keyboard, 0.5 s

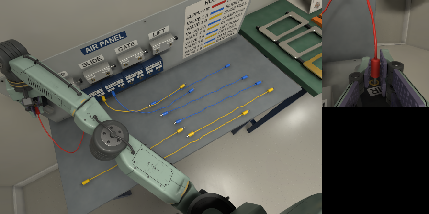R -525 523 264, -33 91 -24, -79 -41 -46, 13. Base. Camera 753, -7 89 44, 100 8 0

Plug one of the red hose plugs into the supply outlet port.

> d1 s3 x13
